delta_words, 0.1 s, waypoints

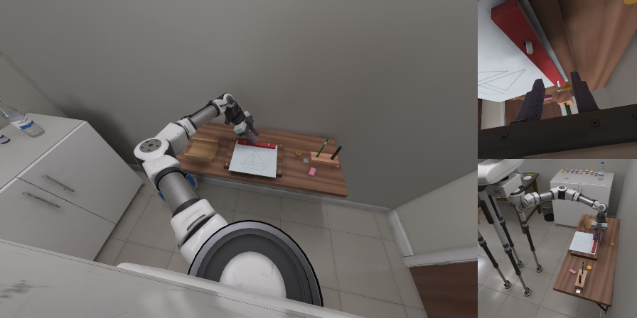R 82 550 562, 63 77 -12, 27 -7 96, 38. Base. Camera 626, 0 79 61, 100 0 0

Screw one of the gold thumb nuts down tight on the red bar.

R left 5 down 1 away 15 tipaway 6 cw 6 tipleft 3 B500500500
